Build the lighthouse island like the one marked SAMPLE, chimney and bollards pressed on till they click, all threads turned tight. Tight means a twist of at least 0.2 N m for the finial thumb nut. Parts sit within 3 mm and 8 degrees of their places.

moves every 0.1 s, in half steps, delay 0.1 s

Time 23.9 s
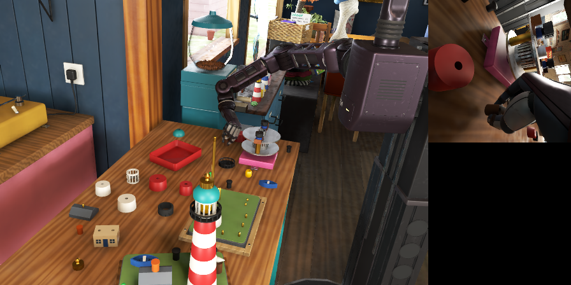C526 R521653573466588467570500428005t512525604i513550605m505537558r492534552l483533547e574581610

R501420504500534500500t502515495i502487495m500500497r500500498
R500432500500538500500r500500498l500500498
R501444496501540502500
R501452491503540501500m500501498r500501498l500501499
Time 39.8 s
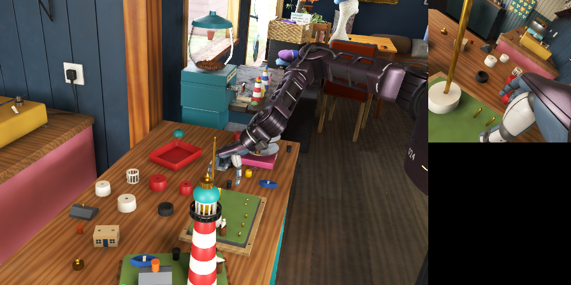C526 R511636479489598483404494528044t513500605i513578605m506537562r492534556l483533550e575565529

B541458501
B536462501
B531468501
B524475501
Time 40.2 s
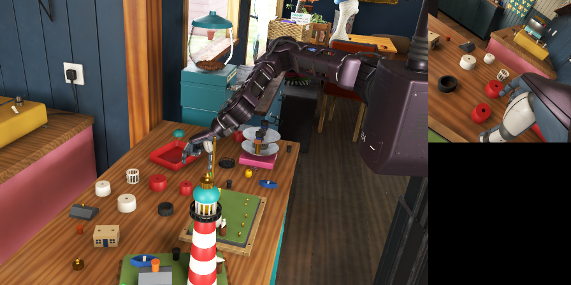C526 R493637498490598483404495528044t513500605i513578605m506537562r492534556l483533550e557565548

B516483500
B508492500
hold
hold
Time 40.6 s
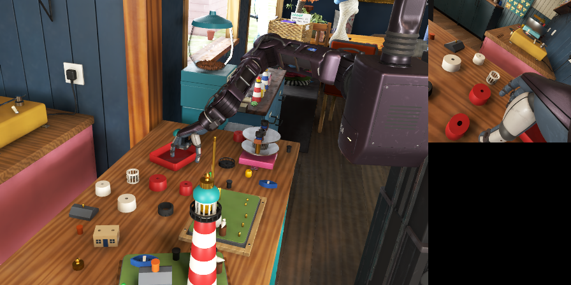C526 R486636506489598483404495527044t513500605i513578605m506537562r492534556l483533550e549565556

hold
hold
R490504508496500499500
R481508513489500500500
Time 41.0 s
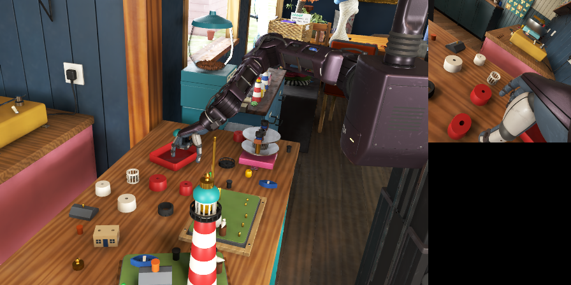C526 R486636506489598483404494527044t513500605i513578605m506537562r492534556l483533550e550565556

R469514515481498500500
R461522516475498500500
R455530511472500504500
R452534502472502505500
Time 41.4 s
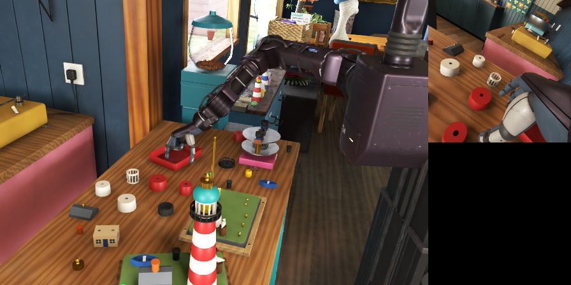C526 R480639508490595471404498527044t513500605i513578605m506537562r492534556l483533550e550567557

R459532493477502506500
R471526489483502506500
R487514492
R496504495496500501500
